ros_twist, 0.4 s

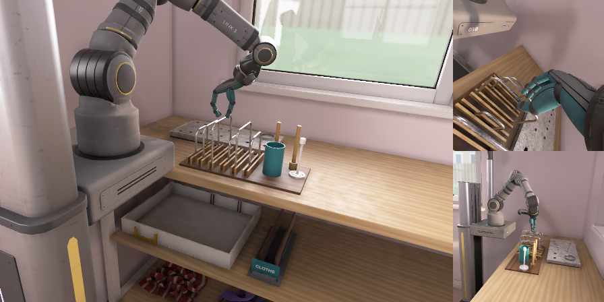R 384 -137 160, 5 0 -100, 0 100 0, 15, tips 13 25 105, 20 53 105, 5 53 105. Base. Camera -438 -476 388, 87 34 -37, 39 -92 6

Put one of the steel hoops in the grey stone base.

twist: {linear: {x: 0.001, y: 0.001, z: -0.019}, angular: {x: 0.00, y: 0.00, z: 0.00}}
gripper: {position: 0.015}
thumb: {thumb_x: 0.000, thumb_y: 0.000, thumb_z: 0.000}
index: {index_x: 0.000, index_y: 0.000, index_z: 0.000}
middle: {middle_x: 0.000, middle_y: 0.000, middle_z: 0.000}
cmd_vel: {linear: {x: -0.001, y: 0.000}, angular: {z: 0.001}}
